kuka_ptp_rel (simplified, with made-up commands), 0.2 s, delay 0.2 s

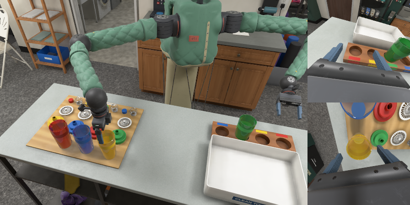R joints 92 75 -91 90 -90 91 -62, 749 -659 194, 0 0 -100, -98 22 0, 105. L joints 96 73 -117 124 -4 -26 -88, 766 317 153, 85 -39 -34, -42 -91 0, 92. Torso joints 740. Base. Camera 1441 -554 987, -73 14 -67, 18 98 1

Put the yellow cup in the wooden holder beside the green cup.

R: PTP_REL {A1 -0.03, A2 -0.11, A3 0.02, A4 -0.04, A5 0.00, A6 -0.01, A7 0.08}
